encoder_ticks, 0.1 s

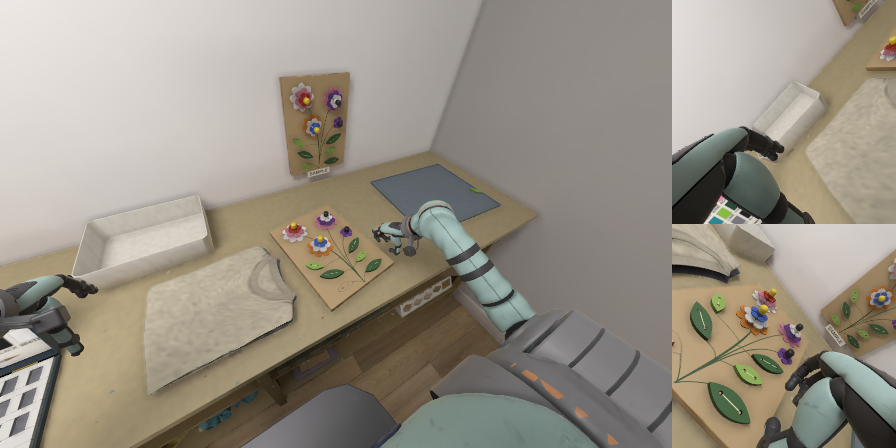R joints -2 42 16 118 76 -91 25, 401 -403 95, 0 0 -100, 98 19 0, 22, tips 14 15 91, 14 63 92, 6 36 62. L joints 42 47 -16 136 105 -149 115, 419 206 253, 0 0 -100, -100 0 0, 81, tips 13 10 103, 18 -89 104, 3 -90 105. Torso joints 277. Base. Head -30 40. Camera 113 -43 608, 60 -38 -70, -50 -87 5
2029,2530,2228,3390,2915,1008,2329,22,14,15,91,14,63,92,6,36,62,2527,2581,1867,3598,3244,354,3359,81,13,10,103,18,-89,104,3,-90,105,277,0,0,2048,1707,2504

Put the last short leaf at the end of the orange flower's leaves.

2029,2530,2228,3386,2916,1010,2326,22,14,16,91,13,63,92,6,36,62,2531,2581,1862,3597,3244,353,3363,81,13,10,103,18,-89,104,3,-90,105,277,1,-3,2048,1708,2504
